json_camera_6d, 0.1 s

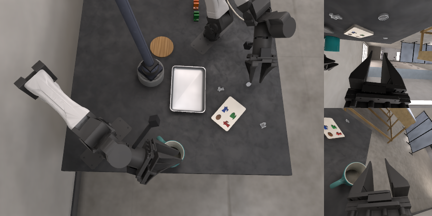R 41 135 737, 88 35 31, 14 44 -89, 36. L 328 -99 913, 1 96 26, 99 2 -10, 29. Camera 927, 0 -30 -95
{"right": {"position": [0.041, 0.135, 0.737], "rotation": [0.445, -0.829, -0.338, 0.143, 0.438, -0.887], "gripper": 0.036}, "left": {"position": [0.328, -0.099, 0.913], "rotation": [0.100, -0.262, 0.960, 0.995, 0.019, -0.099], "gripper": 0.029}}

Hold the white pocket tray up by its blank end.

{"right": {"position": [0.057, 0.113, 0.740], "rotation": [0.422, -0.869, -0.258, 0.184, 0.360, -0.915], "gripper": 0.036}, "left": {"position": [0.319, -0.081, 0.914], "rotation": [0.167, -0.322, 0.932, 0.983, 0.129, -0.132], "gripper": 0.030}}
